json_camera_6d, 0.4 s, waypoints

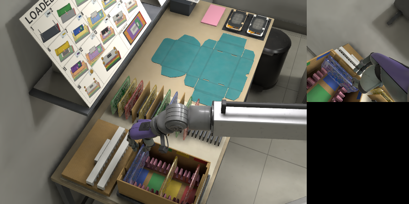R -43 154 1230, 0 62 79, -96 -22 17, 16, tips 16 33 121, 24 64 122, 7 64 123, -8 29 68, -17 30 59. Base. Camera 1205, 0 -63 -77
{"arm": {"position": [-0.043, 0.154, 1.230], "rotation": [-0.282, 0.754, -0.593, -0.959, -0.223, 0.172], "gripper": 0.016, "thumb": [0.016, 0.033, 0.121], "index": [0.024, 0.064, 0.122], "middle": [0.007, 0.064, 0.123], "ring": [-0.008, 0.029, 0.068], "little": [-0.017, 0.030, 0.059]}, "base": [0.000, 0.000, 0.000]}

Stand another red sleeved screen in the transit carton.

{"arm": {"position": [0.043, 0.090, 1.292], "rotation": [-0.318, 0.740, -0.592, -0.948, -0.246, 0.202], "gripper": 0.016, "thumb": [0.015, 0.032, 0.122], "index": [0.024, 0.063, 0.123], "middle": [0.007, 0.063, 0.123], "ring": [-0.008, 0.031, 0.077], "little": [-0.018, 0.031, 0.069]}, "base": [0.000, 0.000, 0.000]}
